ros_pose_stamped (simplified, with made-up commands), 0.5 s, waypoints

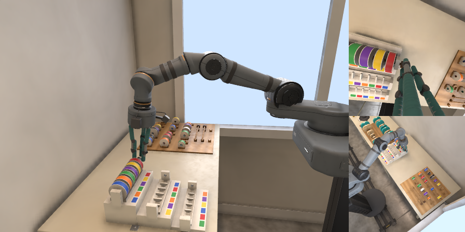R 733 71 114, 13 -1 -99, 86 -50 12, 25. Base. Camera 433 858 556, 19 -93 -32, -98 -19 -3
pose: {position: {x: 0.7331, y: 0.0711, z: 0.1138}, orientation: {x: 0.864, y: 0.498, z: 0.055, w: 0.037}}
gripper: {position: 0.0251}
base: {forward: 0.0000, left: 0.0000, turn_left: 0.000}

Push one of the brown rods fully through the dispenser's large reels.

pose: {position: {x: 0.7322, y: 0.0807, z: 0.1151}, orientation: {x: 0.864, y: 0.499, z: 0.058, w: 0.033}}
gripper: {position: 0.0176}
base: {forward: 0.0000, left: -0.0002, turn_left: 0.000}
